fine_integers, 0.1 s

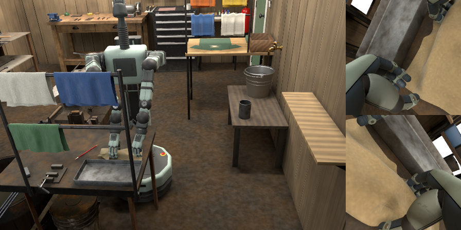R 577 -18 734, -1 -1 -100, 99 -11 -1, 60, tips 13 0 104, 17 71 105, 3 73 105, -10 73 102. L 611 113 761, -18 8 -98, -90 39 19, 22, tips 12 -22 104, 18 -57 105, 3 -57 105, -11 -57 102. Base. Camera 1969 364 1724, -88 -3 -47, -1 100 -4
57717,-1760,73393,-23407,-20886,235,5951,1339,-4,10401,1741,7115,10528,334,7298,10530,-1025,7343,10176,61144,11335,76100,16580,-25346,-2513,2226,1249,-2200,10450,1759,-5689,10523,319,-5683,10518,-1062,-5707,10244,0,0,0

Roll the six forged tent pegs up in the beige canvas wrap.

57909,-1759,73307,-23408,-20873,235,4451,1239,796,10501,1744,6885,10529,334,7198,10530,-1025,6643,10176,60991,11293,76003,16577,-25345,-2521,2263,1234,-2178,10447,1763,-5746,10513,318,-5631,10548,-1066,-5721,10249,4,1,1
